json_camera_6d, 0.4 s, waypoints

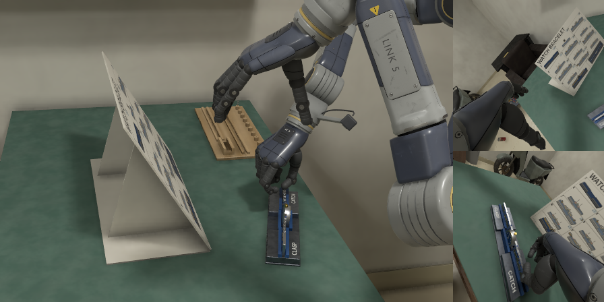R 107 84 1278, -6 89 45, -77 25 -59, 4, tips 18 33 107, 18 60 108, 6 44 74, -10 40 66, -21 39 60. L 54 -53 876, -4 90 44, 99 10 -13, 96, tips 15 12 123, 21 -106 124, 4 -106 125, -13 -107 122, -28 -104 102. Base. Camera 676, 3 -90 -44
{"right": {"position": [0.107, 0.084, 1.278], "rotation": [0.641, 0.374, -0.670, -0.765, 0.247, -0.594], "gripper": 0.004, "thumb": [0.018, 0.033, 0.107], "index": [0.018, 0.060, 0.108], "middle": [0.006, 0.044, 0.074], "ring": [-0.010, 0.040, 0.066], "little": [-0.021, 0.039, 0.060]}, "left": {"position": [0.054, -0.053, 0.876], "rotation": [0.163, -0.429, 0.888, 0.986, 0.103, -0.131], "gripper": 0.096, "thumb": [0.015, 0.012, 0.123], "index": [0.021, -0.106, 0.124], "middle": [0.004, -0.106, 0.125], "ring": [-0.013, -0.107, 0.122], "little": [-0.028, -0.104, 0.102]}, "base": [0.000, 0.000, 0.000]}

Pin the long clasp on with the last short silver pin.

{"right": {"position": [0.103, 0.047, 1.304], "rotation": [0.558, 0.400, -0.727, -0.828, 0.211, -0.519], "gripper": 0.004, "thumb": [0.018, 0.033, 0.107], "index": [0.018, 0.060, 0.108], "middle": [0.006, 0.044, 0.074], "ring": [-0.010, 0.040, 0.066], "little": [-0.021, 0.039, 0.060]}, "left": {"position": [0.054, -0.053, 0.876], "rotation": [0.163, -0.429, 0.889, 0.986, 0.104, -0.131], "gripper": 0.096, "thumb": [0.015, 0.012, 0.123], "index": [0.021, -0.106, 0.124], "middle": [0.004, -0.106, 0.125], "ring": [-0.013, -0.107, 0.122], "little": [-0.028, -0.104, 0.102]}, "base": [0.000, 0.000, 0.000]}
